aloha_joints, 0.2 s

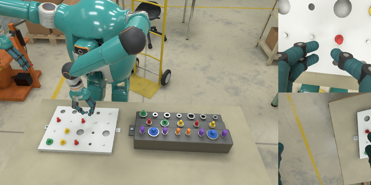R joints 95 93 -61 127 113 -95 -32, 340 -285 277, 0 0 -100, 0 100 0, 126, tips 0 -75 146, 12 74 147, -12 74 147. L joints 115 39 -107 113 -85 64 12, 381 60 85, 4 11 -99, 17 -98 -10, 18, tips 0 18 145, 12 -17 147, -12 -17 147. Torso joints 470. Base. Camera 960 456 830, -71 -17 -69, -23 97 0
[2.002, 0.682, -1.864, 1.965, -1.487, 1.122, 0.215, 0.14, 0.000, 0.018, 0.145, 0.012, -0.017, 0.147, -0.012, -0.017, 0.147, 1.662, 1.631, -1.063, 2.224, 1.967, -1.657, -0.550, 1.00, 0.000, -0.075, 0.146, 0.012, 0.074, 0.147, -0.012, 0.074, 0.147, 0.470, 0.000, 0.000, 0.000]

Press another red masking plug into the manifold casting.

[2.004, 0.609, -1.847, 1.884, -1.464, 1.127, 0.208, 0.14, 0.000, 0.018, 0.145, 0.012, -0.017, 0.147, -0.012, -0.017, 0.147, 1.666, 1.632, -1.061, 2.224, 1.969, -1.659, -0.549, 1.00, 0.000, -0.075, 0.146, 0.012, 0.074, 0.147, -0.012, 0.074, 0.147, 0.469, 0.000, 0.000, 0.000]
